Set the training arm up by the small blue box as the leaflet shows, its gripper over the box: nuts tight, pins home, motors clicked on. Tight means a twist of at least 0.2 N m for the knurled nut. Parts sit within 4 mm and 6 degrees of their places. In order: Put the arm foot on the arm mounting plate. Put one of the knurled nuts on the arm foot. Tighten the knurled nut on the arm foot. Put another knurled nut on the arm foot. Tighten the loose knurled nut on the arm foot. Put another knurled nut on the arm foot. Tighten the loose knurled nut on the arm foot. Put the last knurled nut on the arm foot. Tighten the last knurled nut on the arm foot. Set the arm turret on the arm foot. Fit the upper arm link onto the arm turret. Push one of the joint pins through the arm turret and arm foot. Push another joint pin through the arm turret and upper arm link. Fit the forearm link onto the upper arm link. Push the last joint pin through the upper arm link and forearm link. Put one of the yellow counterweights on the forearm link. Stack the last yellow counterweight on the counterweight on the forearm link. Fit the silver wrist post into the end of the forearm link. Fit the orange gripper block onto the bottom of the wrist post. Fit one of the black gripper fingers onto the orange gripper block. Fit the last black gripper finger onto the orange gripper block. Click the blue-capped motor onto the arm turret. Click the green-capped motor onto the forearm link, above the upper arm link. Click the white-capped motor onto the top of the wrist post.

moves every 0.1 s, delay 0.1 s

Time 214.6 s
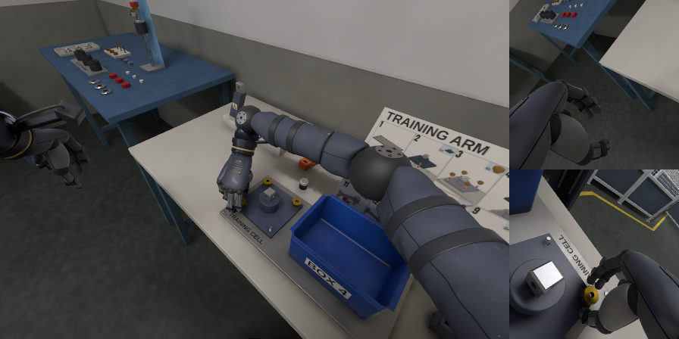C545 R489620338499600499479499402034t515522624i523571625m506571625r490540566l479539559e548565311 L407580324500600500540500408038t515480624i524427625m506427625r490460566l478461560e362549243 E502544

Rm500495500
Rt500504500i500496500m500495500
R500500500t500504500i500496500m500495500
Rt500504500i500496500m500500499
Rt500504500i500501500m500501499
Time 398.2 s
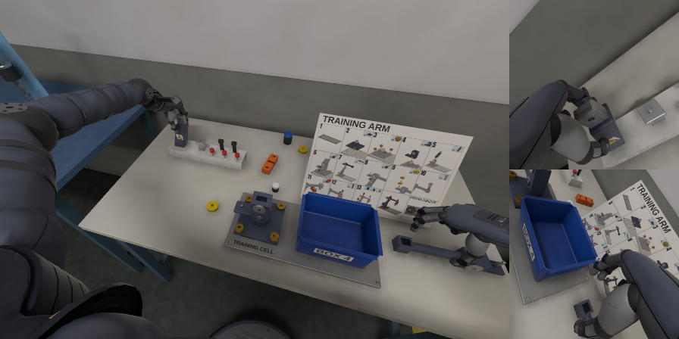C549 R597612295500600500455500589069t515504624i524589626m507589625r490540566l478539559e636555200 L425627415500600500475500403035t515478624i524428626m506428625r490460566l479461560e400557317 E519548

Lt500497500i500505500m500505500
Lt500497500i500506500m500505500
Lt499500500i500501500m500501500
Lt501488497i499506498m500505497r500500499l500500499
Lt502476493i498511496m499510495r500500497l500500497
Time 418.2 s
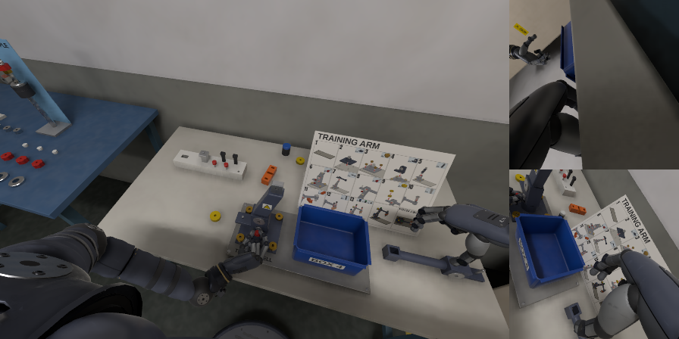C549 R597612295500600500456500590069t515504624i524589626m507589625r490540566l478539559e636554200 L500662322526497597405517526011t515466625i523439625m506441625r490457556l478459551e407611291 E519548

hold
hold
hold
Lt499491497i499504499m500505498
Lt500497499i500501499m500502499
Lt500501500i500499500m500499500
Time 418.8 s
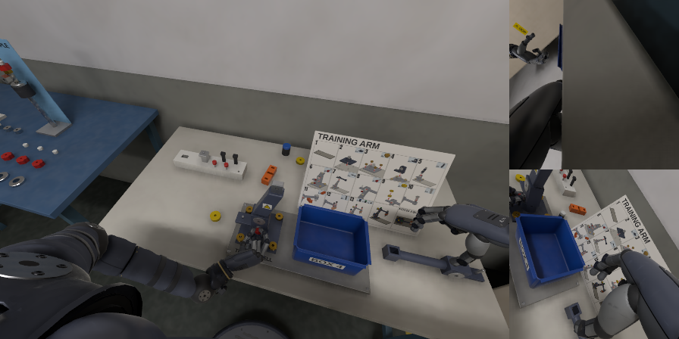C549 R597612295500600500456500590069t515504624i524589626m507589625r490540566l478539559e636555200 L501662323526497597405517526011t515467625i523440625m506442625r490457556l478459551e407611291 E519548

Lt500502500i500497500m500497500
Lt500503500i500496501m500496501
Lt500504500i500495500m500494501
Lt500504500m500491502r500502504l500501504
Li500498500m500490502r500501503l500501503
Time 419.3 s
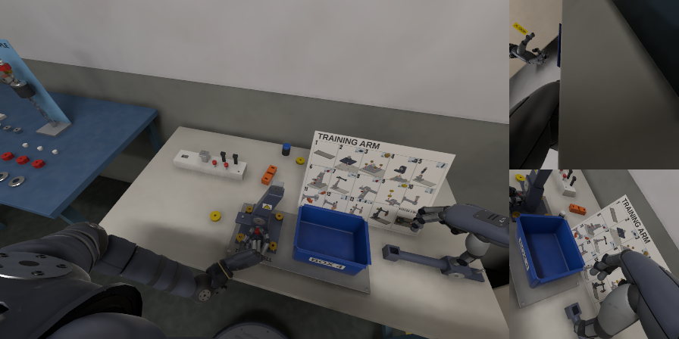C549 R597612295500600500456500590069t515504624i524589626m507589625r490540566l478539559e636554200 L501662324526497597405517526022t515472625i524434625m506437625r490457557l478459551e407611291 E519548

Lm500495501r500502507l501502506
Lm501500500r500501504l500501503
L499500500m500502500r500500504l500500503
L498500494r500500502l500500502
L496500487r500500502
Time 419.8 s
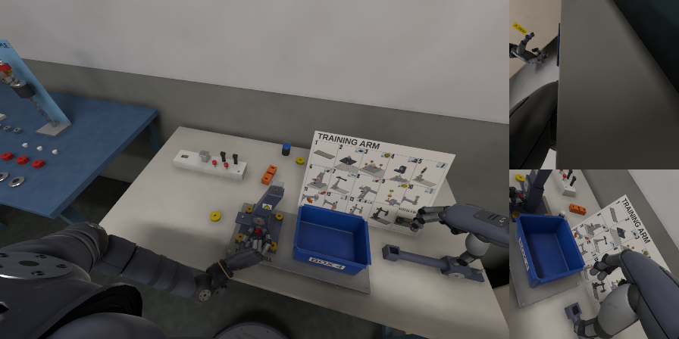C549 R597612295500600500456500590069t515504624i524589626m507589625r490540566l478539559e636554200 L501662323525497597405517526025t515473625i524433625m506433626r490459563l478460557e407611291 E519548

L496500484r500500502l501500502
L496500486r500500502
L498500492r500501501
Lr500501501l500501501
hold
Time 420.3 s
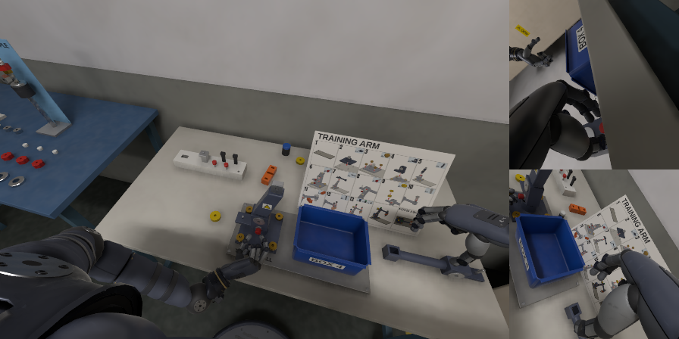C549 R597612295500600500456500590069t515504624i524589626m507589625r490540566l478539559e636554200 L499662317526497597405517526025t515473625i524433625m506433626r490460566l479461559e406612288 E519548

Lt500495500i500503500m500505500
Lt500494500i500504500m500506500
Li500504500
Lt500494499i500504500m500506499
Lt500495500i500504500m500506500
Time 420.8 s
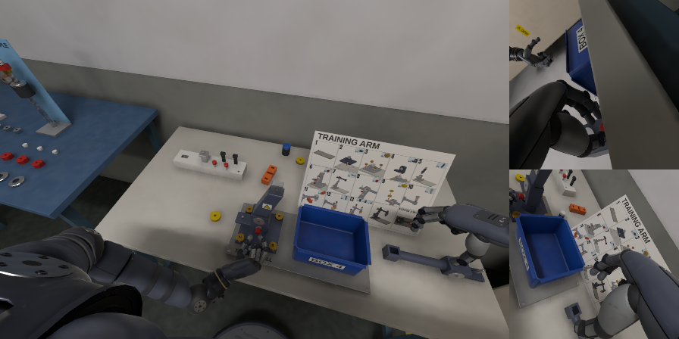C549 R597612295500600500456500590069t515504624i524589626m507589625r490540566l478539559e636554200 L499662317526497597405517526013t515467625i524438625m506440626r490460566l478461560e406612288 E519548

Lt500495500i500505500m500505500
Lt500496500i500505500m500505500
Lt500495500i500505500m500506500
Lt500495500i500505500
Lt500495500i500505500
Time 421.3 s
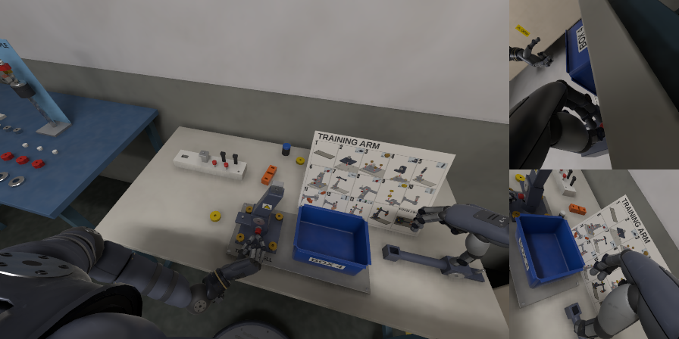C549 R597612295500600500456500590069t515504624i524589626m507589625r490540566l478539559e636554200 L499662317526497597405517526000t515461625i524444625m506448626r490460566l478461560e406612288 E519548

L500500501t500498499i500501499m500501499
L501500504t500494498i499502499m500503498r500500499l500499499e502498505
L501500507t501489496i499504498m500506497r500500497l501500497
L502500508t501490497i499504499m500505498l501499497
L502500506t500496499i500501500m500502499r500500497
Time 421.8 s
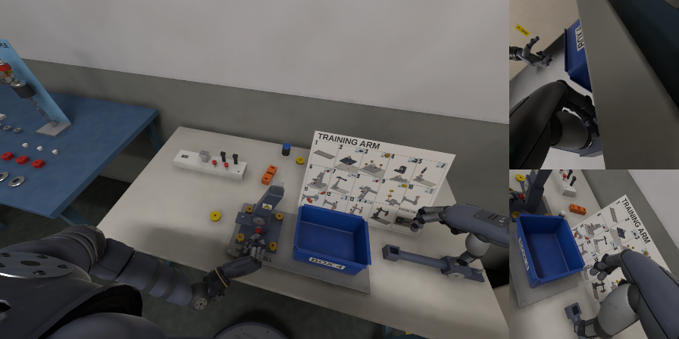C549 R597612295500600500456500590069t515504624i524589626m507589625r490540566l478539559e636554200 L500662319526497597405517526000t515457624i523448625m506450625r490460564l479461558e407611290 E519548

Lt500495498i500501500m499504499r500500497l500500498
Lt500493498i500501500m499503499l500500498
Lt501492497i500502499m500504498r500499498
Lt501490497i499502499m500504498r500499498l500499498
L500500502t501493498i500501500
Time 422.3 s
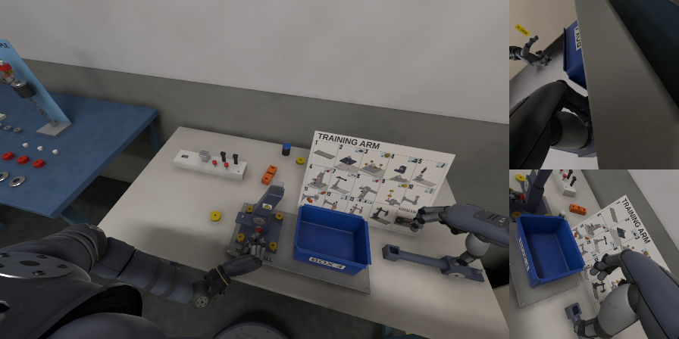C549 R597612295500600500456500590069t515504624i524589626m507589625r490540566l478539559e636555200 L500662319526497597405517526000t515458624i523449624m506451625r490459560l479460555e407611290 E519548

L497500491
L494500479m500503498
L492500474t500492497i499503499r500499500
L493499476t500491497m499504498r499499499
L496499486t500489496i499504498l500499499
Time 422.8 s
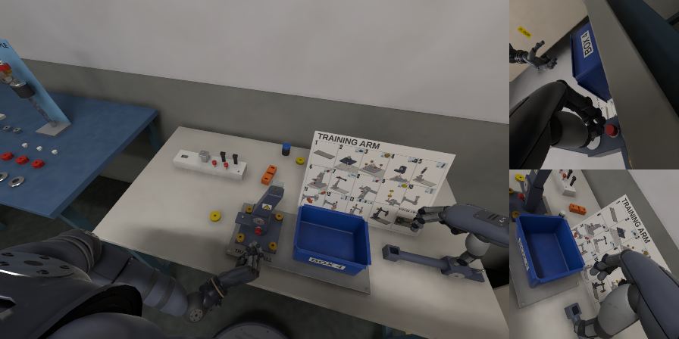C549 R597612295500600500456500590069t515504624i524589626m507589625r490540566l478539559e636555200 L497662310526497597405517526000t516457624i524448625m507450625r490458559l479460554e404612286 E519548

Lt501489496i499505498m499506497r500499498
Lt501488496r500499498l500499498
Lr500499498
L500499499499499500500t500493497i499503499m500504498
L496493496495495501500t500500499i500498500m500498499r500501501l501501501
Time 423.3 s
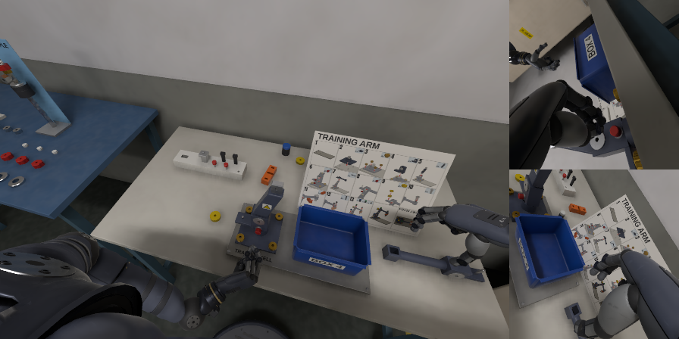C549 R597612295500600500456500590069t515504624i524589626m507589625r490540566l478539559e636554200 L497662308525497597405517525000t516455624i524448625m506450625r490457557l478458552e404612285 E519548

L491486493491490502500t500513500i501488501m500487501l501502503
L485481497485484502500t500521500i500483500m500483500r500501505l501502506
L481478505481480502500t500520501i500484500m500482501r500501504l500501504e484491493
L478479515478478501500t499512501m500489500e487489498
L477482525477476499500t499504500r500500502l500500502e489489502
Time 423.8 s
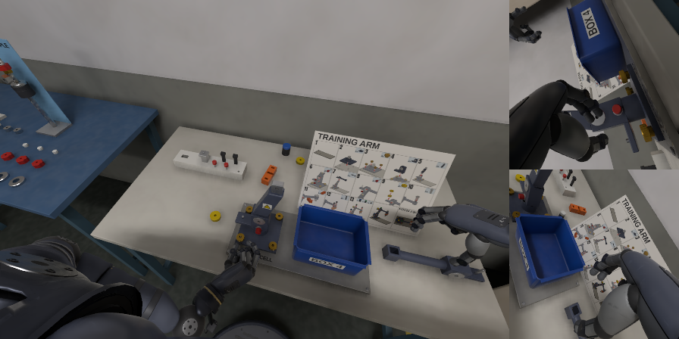C549 R597612295500600500456500590069t515504624i524589626m507589625r490540566l478539559e636555200 L487653310494527596402517489031t515476625i524430625m506430626r490459562l478461557e396608282 E519548

L477485534477476496500r500500502e492488507
L477487541478476494500r500500502e494486512
L476490547478476492500t500501500r500500502l500500502e495483516
L476492552479476491500r500500502e496481518
L477493556480476489500e496480519
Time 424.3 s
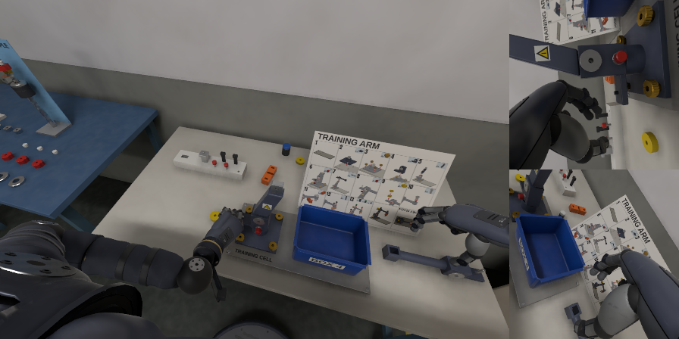C549 R597612295500600500456500590069t515504624i524589626m507589625r490540566l478539559e636555200 L471648335461569561423513437034t515477624i524429625m506429626r490459565l478461560e393599289 E519548

L478495558481476486500r500501501e498480518
L479497560482477485500
L479498562484478484500
L481499562486478483500
L483500562488479483500
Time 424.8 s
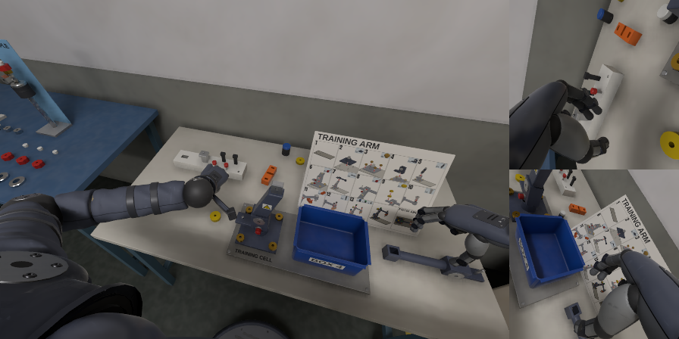C549 R597612295500600500456500590069t515504624i524589626m507589625r490540566l478539559e636555200 L461648364466591524456507410034t515477624i524429625m506429626r490460566l478461560e394592298 E519548

L485502562490479482500
L487503561492480482500
L491504555494482483500
L494505548496485486500e525503518
L497505536497489490500
